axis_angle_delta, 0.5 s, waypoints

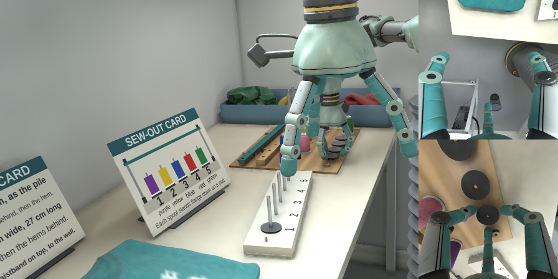R 277 -419 32, 0 0 -100, -14 99 0, 51, tips 0 -33 146, 29 17 147, -29 17 147. L 554 318 321, 0 0 -100, 0 -100 0, 142, tips 0 82 147, 71 -41 147, -71 -41 147. Camera 753 822 506, -9 -95 -29, -99 12 -11

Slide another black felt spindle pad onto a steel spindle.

right position: 0.0 -0.1 -0.8; rotation: 0.05 -1.00 -0.06 0.1; gripper: 4.6; thumb: 0.0 0.4 0.0; index: -0.4 -0.2 0.0; middle: 0.4 -0.2 0.0
left rotation: -0.40 0.23 0.89 0.1
